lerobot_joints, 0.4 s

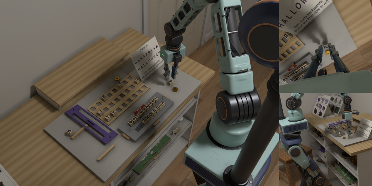R joints 37 37 11 114 -12 30 4, 425 -209 73, 1 0 -100, -36 -93 0, 24. Torso joints 392. Base. Camera -126 626 1095, 44 -49 -76, -76 -65 -2
{"j1.pos": 36.8, "j2.pos": 36.6, "j3.pos": 10.7, "j4.pos": 113.7, "j5.pos": -12.3, "j6.pos": 30.4, "j7.pos": 3.6, "grip.pos": 17, "t1.pos": 392.4, "forward.pos": 0.0, "left.pos": 0.0, "turn_left.pos": 0.0}

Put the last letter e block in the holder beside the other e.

{"j1.pos": 36.2, "j2.pos": 38.9, "j3.pos": 9.8, "j4.pos": 113.9, "j5.pos": -12.8, "j6.pos": 28.0, "j7.pos": 4.0, "grip.pos": 6, "t1.pos": 392.4, "forward.pos": -0.1, "left.pos": -0.1, "turn_left.pos": 0.0}
